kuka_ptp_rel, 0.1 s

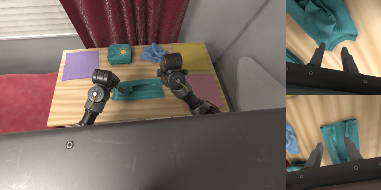R joints 16 10 -37 109 33 -110 96, 478 -155 988, 21 0 -98, -98 1 -21, 50. L joints 8 3 -25 104 11 -96 -124, 474 140 932, 24 -3 -97, -63 75 -18, 38. Torso joints 945. Base. Camera 109 -6 1617, 40 -4 -91, -9 -100 0

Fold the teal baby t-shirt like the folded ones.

R: PTP_REL {A1 -0.03, A2 0.04, A3 -0.02, A4 0.08, A5 0.00, A6 -0.02, A7 0.03}
L: PTP_REL {A1 -0.09, A2 -0.98, A3 1.96, A4 -0.83, A5 -1.97, A6 0.00, A7 -4.29}
